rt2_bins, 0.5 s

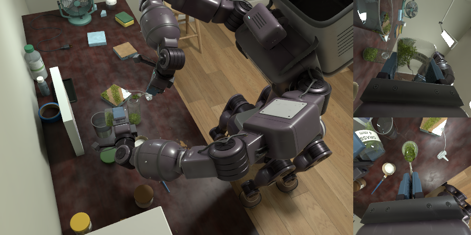R 671 -72 204, 34 -21 -92, -52 -86 0, 7. L 811 -33 150, -12 -99 -1, 3 -1 100, 63. Camera 927 663 1015, -28 -56 -78, -92 39 5

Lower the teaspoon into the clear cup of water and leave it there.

0 146 117 141 166 188 134 255 128 128 128 128 128 128 101
